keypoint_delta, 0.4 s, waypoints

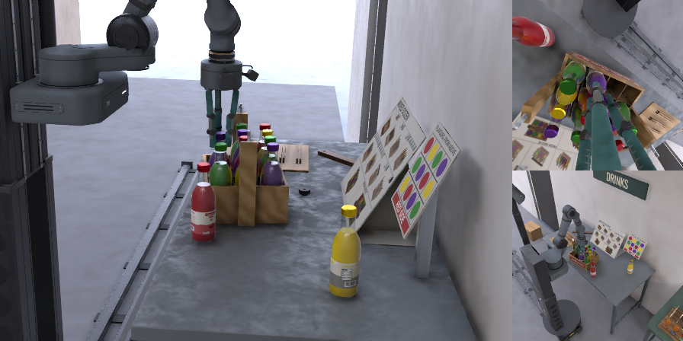R -77 481 1697, -1 100 1, -96 -1 28, 29. Base. Camera 660, 1 31 95, 100 -3 0

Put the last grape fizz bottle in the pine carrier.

R501511500472499509527500492
